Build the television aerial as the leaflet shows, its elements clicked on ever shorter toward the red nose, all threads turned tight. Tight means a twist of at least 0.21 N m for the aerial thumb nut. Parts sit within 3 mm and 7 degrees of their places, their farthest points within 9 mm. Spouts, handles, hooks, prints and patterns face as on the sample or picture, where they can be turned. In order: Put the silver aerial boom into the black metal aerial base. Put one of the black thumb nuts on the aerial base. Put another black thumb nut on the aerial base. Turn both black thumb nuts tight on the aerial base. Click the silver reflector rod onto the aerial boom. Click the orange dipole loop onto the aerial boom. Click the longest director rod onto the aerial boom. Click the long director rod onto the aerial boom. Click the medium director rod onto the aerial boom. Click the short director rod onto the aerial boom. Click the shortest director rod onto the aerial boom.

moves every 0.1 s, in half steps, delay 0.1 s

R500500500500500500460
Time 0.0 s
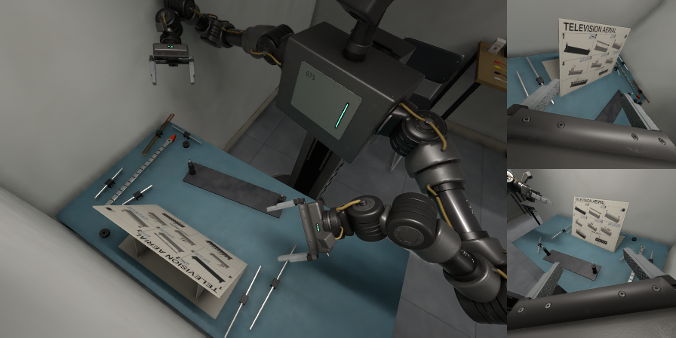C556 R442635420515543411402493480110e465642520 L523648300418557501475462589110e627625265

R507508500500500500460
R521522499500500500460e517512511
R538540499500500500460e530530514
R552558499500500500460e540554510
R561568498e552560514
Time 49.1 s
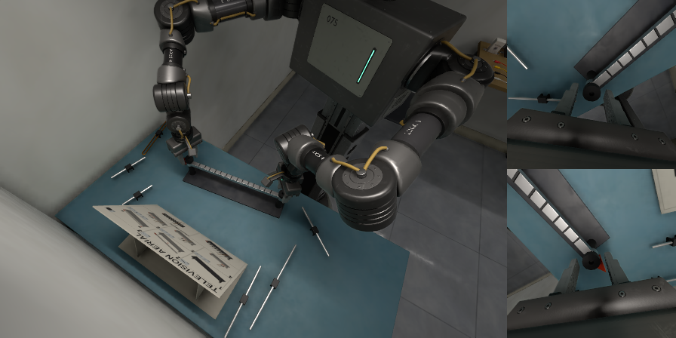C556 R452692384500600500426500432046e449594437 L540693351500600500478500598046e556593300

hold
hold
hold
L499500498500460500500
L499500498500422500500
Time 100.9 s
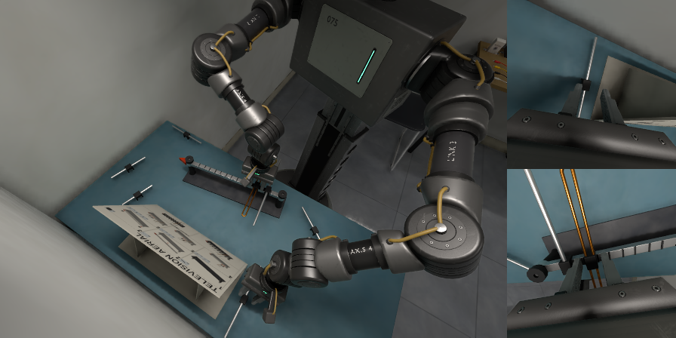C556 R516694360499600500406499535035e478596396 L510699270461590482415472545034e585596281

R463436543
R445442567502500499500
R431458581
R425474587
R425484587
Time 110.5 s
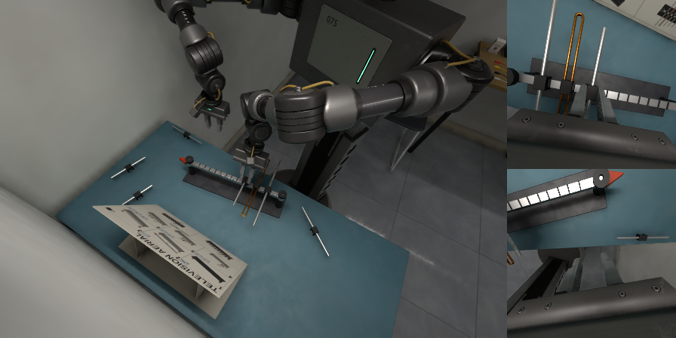C556 R474675409500600500406500535035e444578453 L506690363487594467407500537018e530587342

hold
hold
hold
hold
L501502502
L501506502
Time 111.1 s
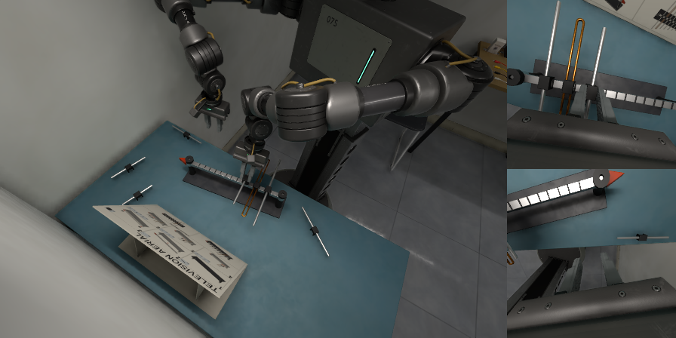C556 R475675409500600500406500535035e444578453 L506688363487593467407500537018e530586341

L498510501
L498512501
L500512500
L502512499
L502512499
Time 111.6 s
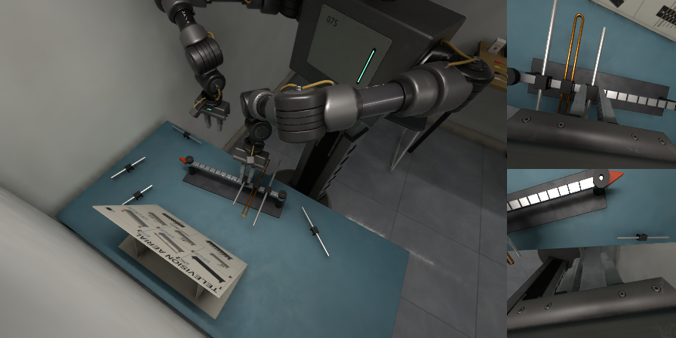C556 R474675409500600500406500535035e444578453 L506691363487593467407500537018e530588342

L500510500
hold
hold
hold
L503502501
L503506501
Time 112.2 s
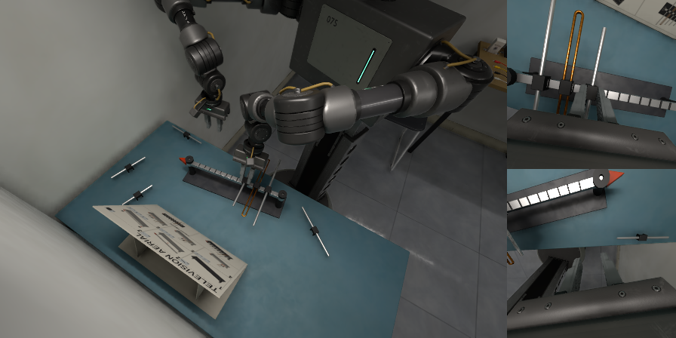C556 R474675409500600500406500535035e444578453 L506692363487594467407500537018e530589342

L504510499
L504514499
L504518499502500499500
L506522498
L507528500
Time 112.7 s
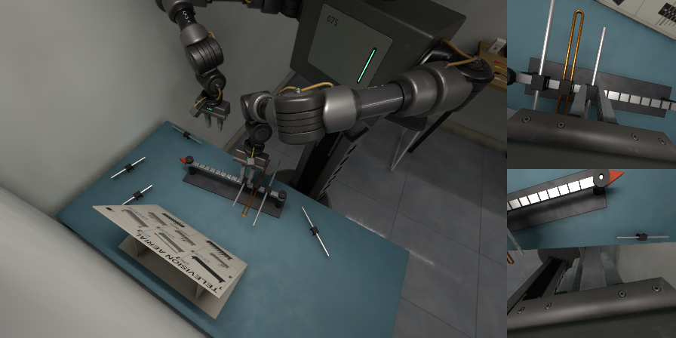C556 R475675410500600500406500535035e444578453 L506693363486593466407500537018e530590342

L507532500
L509538499
L501502497
L501502497503500498500
hold
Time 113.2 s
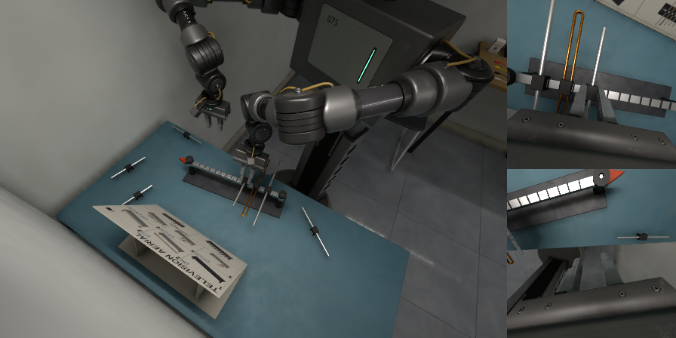C556 R474675409500600500406500535035e444579453 L506693363487594467407500537018e530590342

hold
hold
hold
L502500499502498499500
hold
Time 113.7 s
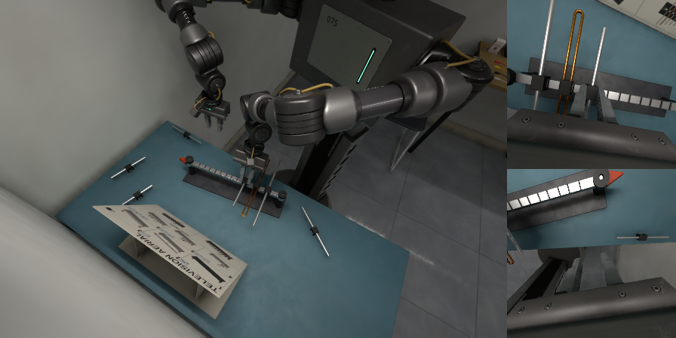C556 R475675410500600500406500535035e444578453 L506693363487594467407500537018e530590342

hold
hold
L504508499497502499500
L506518498
L507524500
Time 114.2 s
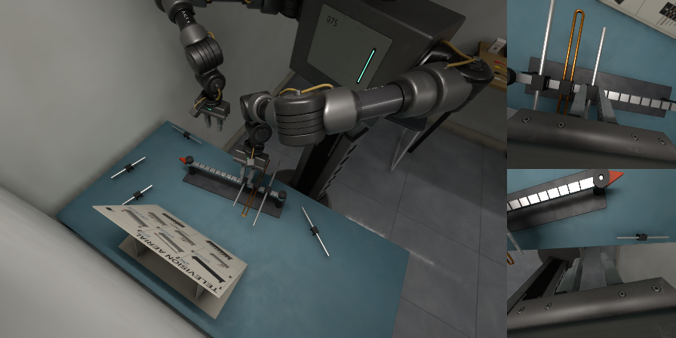C556 R475675410500600500406500535035e444578453 L506693363487593467407500537018e530590342

L509532499
L509536499
L509540499
hold
hold
L506528498
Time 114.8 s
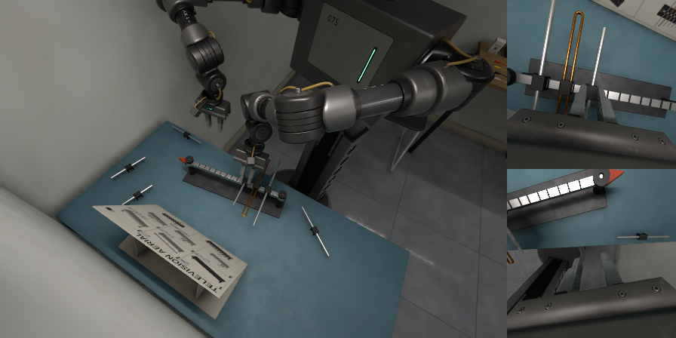C556 R475675410500600500406500535035e444578453 L506693363486593465407500537018e530591343

L504516499
L503506498
L502498499
L502496499
hold
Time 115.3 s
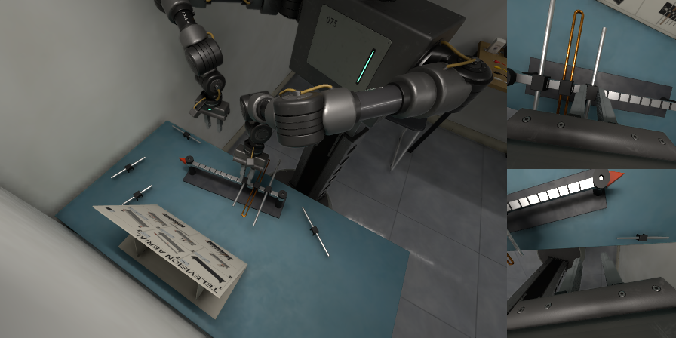C556 R474675409500600500406500535035e444578453 L506693363487594467407500537018e530590342

hold
hold
L502500499499500498516
hold
hold
hold
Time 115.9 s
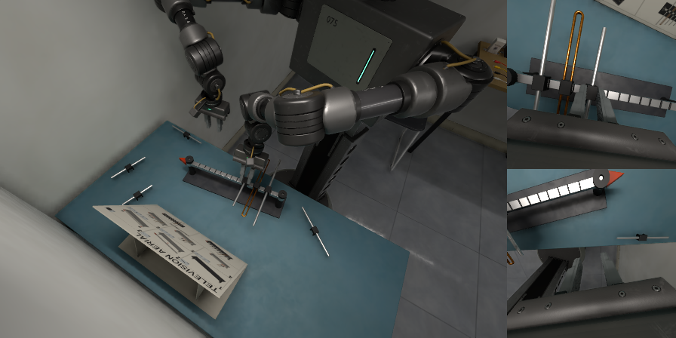C556 R474675410500600500406500535035e444578453 L506692363487593467407501537027e530590342

hold
hold
L500500500
L501494497
L498488494
L497484492
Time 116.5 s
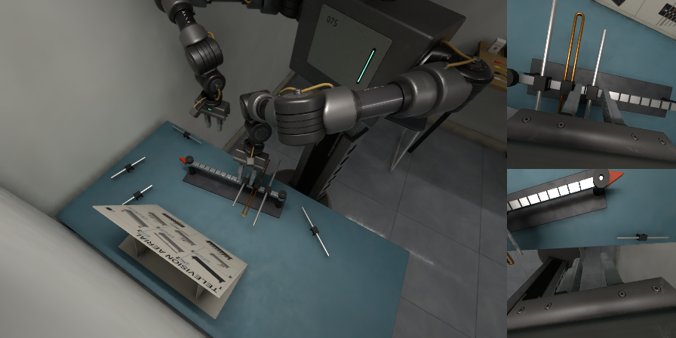C556 R474675409500600500406500535035e444578453 L506692363488593467407501537034e530590342

L497488492
L499492496
L499498498
hold
hold
hold
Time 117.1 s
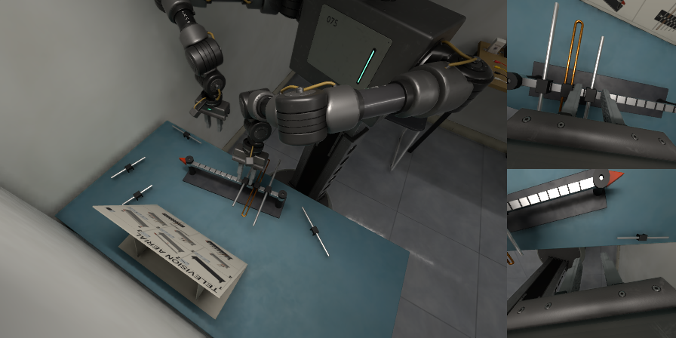C556 R475675409500600500406500535035e444578453 L505689361488593467407501537034e530587340

L500500500501500502465
hold
L500504500
L501508502
L501510502
L500510500
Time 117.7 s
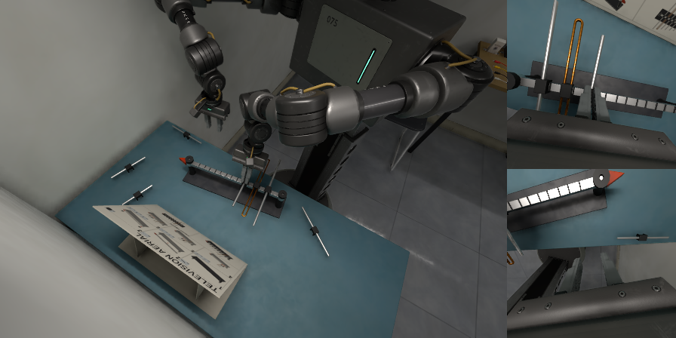C556 R475675409500600500406500535035e444578453 L505690362487593467407500537000e530588340

L502518499
L502524499
L502532499
L502538499
L500542500
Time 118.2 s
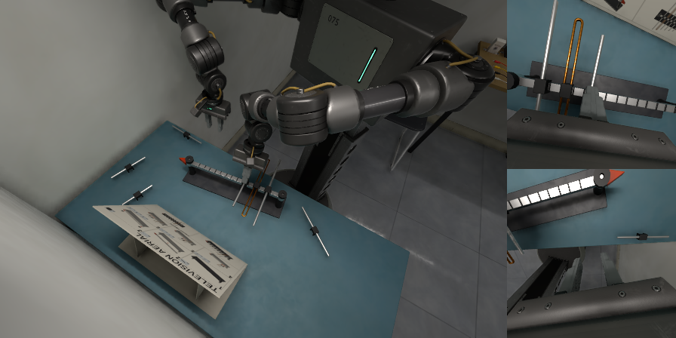C556 R475674410500600500406500535035e444578453 L505691362486593466407500537000e530589341

L500544500
hold
L500542500
R492504495 L493504497502500499510
L493504497500500500505
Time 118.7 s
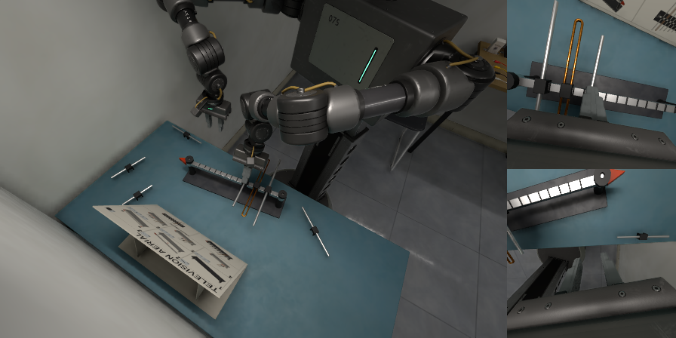C556 R475675410500600500406500535035e444579453 L505691362486593465407500537000e530589341

R496500498 L493504497500500500500
hold
hold
L501500497500500500534
L502496499
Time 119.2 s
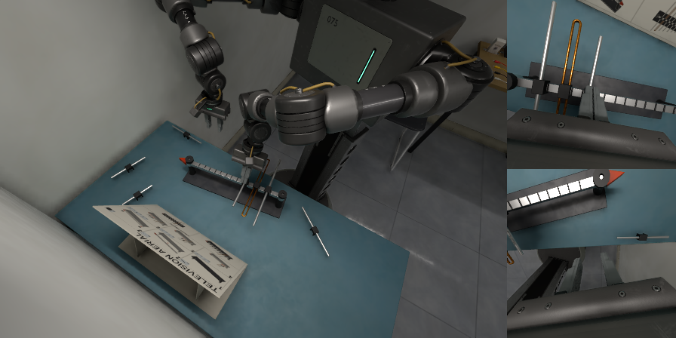C556 R475675410500600500406500535035e444578453 L505691361486593465407500537000e530589341

L506496506504498499500
L510498512507496500500
L509502511506496498500
L505506504
L500510500
